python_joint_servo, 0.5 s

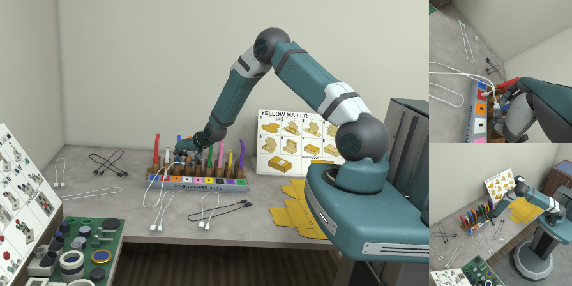R joints 52 55 99 -23 -23, 453 -504 126, -4 -33 -94, 82 -55 16, 2, tips 19 34 108, 19 57 109, 7 45 63. Torso joints 767. Base. Camera 466 742 707, -9 -93 -37, -99 6 10
arm.servo_j([0.909, 0.963, 1.728, -0.400, -0.399])
arm.gripper.move(0.002)
arm.move_thumb(0.019, 0.034, 0.108)
arm.move_index(0.019, 0.057, 0.109)
arm.move_middle(0.007, 0.045, 0.063)
torso.move(0.767)
base.move(0.000, 0.000, 0.000)

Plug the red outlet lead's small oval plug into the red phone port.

arm.servo_j([0.890, 0.966, 1.449, -0.025, -0.026])
arm.gripper.move(0.000)
arm.move_thumb(0.021, 0.061, 0.088)
arm.move_index(0.024, 0.031, 0.088)
arm.move_middle(0.007, 0.044, 0.063)
